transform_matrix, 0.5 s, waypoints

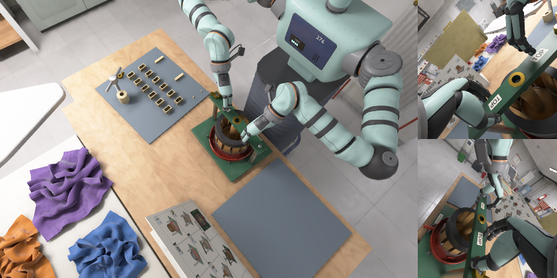R 439 -42 212, 0 0 -100, 50 87 0, 47, tips 14 8 105, 20 68 106, 5 68 106. L 453 110 188, 0 0 -100, -100 6 0, 29, tips 13 -17 104, 19 -59 105, 5 -59 105. Base. Camera 800 266 952, -28 -28 -92, -77 64 4
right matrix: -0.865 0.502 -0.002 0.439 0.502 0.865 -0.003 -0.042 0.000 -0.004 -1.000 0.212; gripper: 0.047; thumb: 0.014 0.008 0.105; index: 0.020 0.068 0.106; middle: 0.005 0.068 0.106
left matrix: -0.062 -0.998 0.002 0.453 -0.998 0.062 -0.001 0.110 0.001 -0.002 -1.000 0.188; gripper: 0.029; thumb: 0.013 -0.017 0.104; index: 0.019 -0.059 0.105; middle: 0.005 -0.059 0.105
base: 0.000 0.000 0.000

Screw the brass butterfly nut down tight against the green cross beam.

right matrix: -0.865 0.503 -0.001 0.437 0.503 0.865 -0.003 -0.047 0.000 -0.003 -1.000 0.215; gripper: 0.001; thumb: 0.016 0.045 0.094; index: 0.018 0.049 0.102; middle: 0.005 0.050 0.100
left matrix: -0.060 -0.998 0.002 0.453 -0.998 0.060 -0.002 0.110 0.002 -0.002 -1.000 0.190; gripper: 0.031; thumb: 0.013 -0.016 0.104; index: 0.019 -0.060 0.105; middle: 0.005 -0.060 0.105
